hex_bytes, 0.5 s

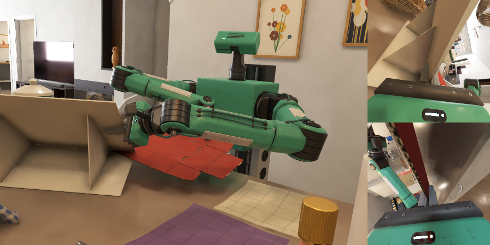R 101 271 1060, 1 42 -91, 13 90 41, 3. L -190 198 820, -85 30 43, 4 -78 62, 3. Base. Camera 1286, 1 20 98, 100 -6 0

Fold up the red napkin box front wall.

800800800800800800FF58167FF8087EE7E67F7FFF800800800
